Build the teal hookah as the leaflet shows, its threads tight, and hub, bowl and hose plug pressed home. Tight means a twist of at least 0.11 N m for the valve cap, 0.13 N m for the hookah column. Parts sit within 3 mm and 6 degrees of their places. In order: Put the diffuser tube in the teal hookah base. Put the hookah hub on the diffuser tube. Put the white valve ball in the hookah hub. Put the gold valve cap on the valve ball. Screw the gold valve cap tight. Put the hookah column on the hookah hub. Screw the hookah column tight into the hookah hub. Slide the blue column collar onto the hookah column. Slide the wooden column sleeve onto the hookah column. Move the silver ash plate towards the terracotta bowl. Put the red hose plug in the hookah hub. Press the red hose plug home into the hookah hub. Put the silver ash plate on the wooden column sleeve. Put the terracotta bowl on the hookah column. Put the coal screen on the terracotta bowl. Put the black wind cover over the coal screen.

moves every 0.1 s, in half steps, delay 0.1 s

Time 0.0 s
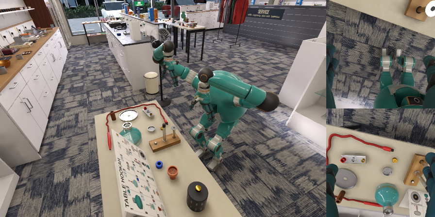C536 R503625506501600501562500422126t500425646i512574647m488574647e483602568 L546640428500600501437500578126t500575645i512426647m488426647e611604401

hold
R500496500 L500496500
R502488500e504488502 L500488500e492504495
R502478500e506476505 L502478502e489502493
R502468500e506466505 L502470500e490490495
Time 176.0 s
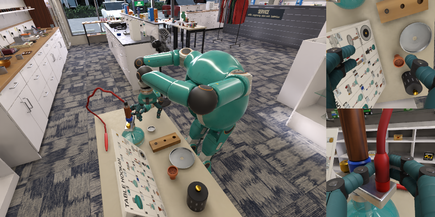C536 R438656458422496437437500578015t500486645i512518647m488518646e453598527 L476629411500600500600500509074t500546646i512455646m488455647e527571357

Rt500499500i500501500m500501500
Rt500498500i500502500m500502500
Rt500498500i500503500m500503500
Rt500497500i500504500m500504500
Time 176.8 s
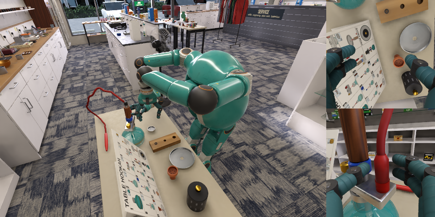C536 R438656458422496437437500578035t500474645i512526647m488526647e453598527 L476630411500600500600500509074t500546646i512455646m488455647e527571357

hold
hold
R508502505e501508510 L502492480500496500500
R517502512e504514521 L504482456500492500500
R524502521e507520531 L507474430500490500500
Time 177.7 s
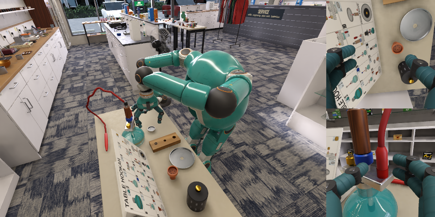C536 R447656465422496437437500578037t500472645i512527647m488526647e456604538 L479621388500600500598500521074t500546646i512455646m488455647e541568347

R526504519500500498500t500480500i500520500m500521500e509518527 L507490446500492500500
R521508510503500492500t500475500i500526500m500526500 L505498470
R518510500505500486500t500476500i500528500m500528500
R517516492508500481500t500472500i500524500m500523500 L500500500
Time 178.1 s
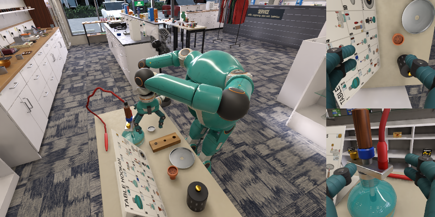C536 R452658467422502437437502578089t500447646i512553647m488553647e457607542 L480620380500600500597500525074t500546646i512455646m488455647e545568345

R520518484508500479500t500473497i500525496m500525496
R523520476508500477500t500471490i500528490m500528490
R525522472508500477500t500477487i500526487m500526487
R523520472508500479500
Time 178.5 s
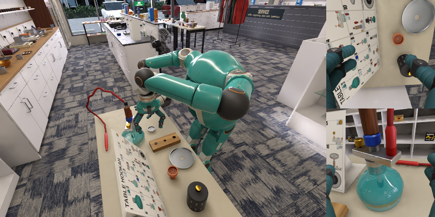C536 R457662463424518438438507578126t500414639i512584640m488584640e456607538 L480620381500600500597500525074t500546646i512455646m488455647e545568345

R523520470510502479500t500492494
R523520468510502479500
R525520468508502477500
R525520468508502477500
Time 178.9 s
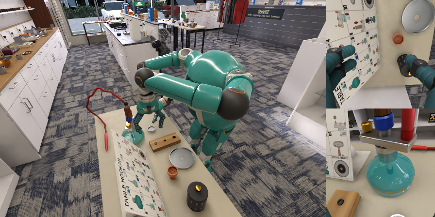C536 R462667456427534441441512580126t500406633i512593634m488593634e455608532 L480620381500600500597500525074t500546646i512455646m488455647e545568345

R525520468510502477500
R525520468510502479500
R526520466510504479500
R528518467510504479500
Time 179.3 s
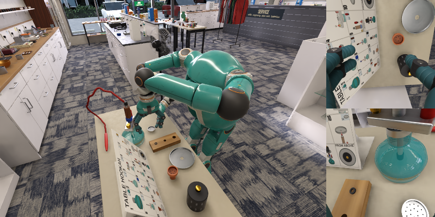C536 R468672450433550446445515582126t500406633i512593634m488593634e455610524 L480620381500600500597500525074t500546646i512455646m488455647e545568345

R530518467508504479500
R530518467508504479500
R530516467510504479500
R532514467510504479500
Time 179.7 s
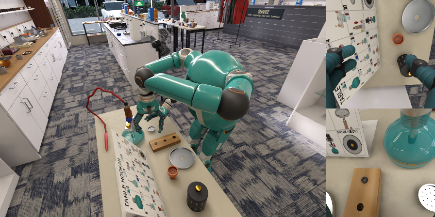C536 R474676443440564452450517585126t500406633i512593634m488593634e456612516 L480620381500600500597500525074t500546646i512455646m488455647e545568345

R534516465510504479500
R534516465510504479500
R533514467510504479500
R533512467510504479500
